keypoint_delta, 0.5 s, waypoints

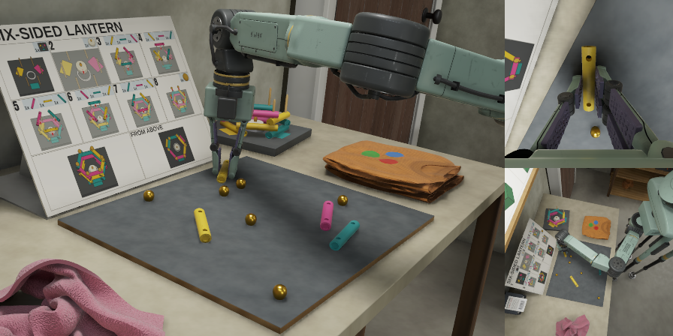R -18 386 1102, 0 100 0, 100 0 -9, 16. Base. Camera 415, 3 33 94, 100 -8 0

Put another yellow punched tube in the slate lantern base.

R501473502505500499495500500
